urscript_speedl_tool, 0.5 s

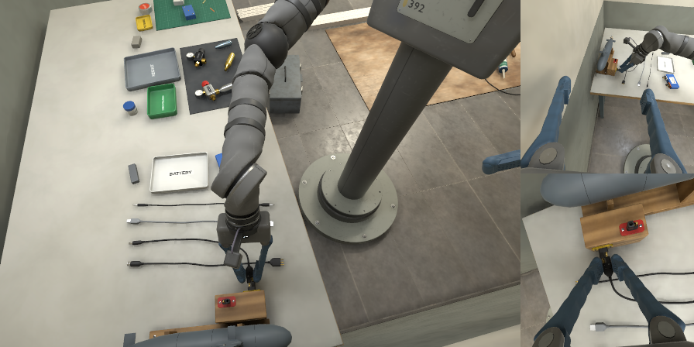R -44 659 112, 2 89 -46, -100 0 -4, 16. L 327 343 134, -81 51 -27, -25 11 96, 124. Camera 713, -3 88 48, 100 3 0

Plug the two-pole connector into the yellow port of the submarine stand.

speedl(in_tool([0.018, -0.009, 0.007, -0.01, 0.02, 0.00]), a=5) # right
rq_move(255) # right
speedl(in_tool([0.000, 0.000, 0.000, 0.00, 0.00, 0.00]), a=5) # left
rq_move(0) # left
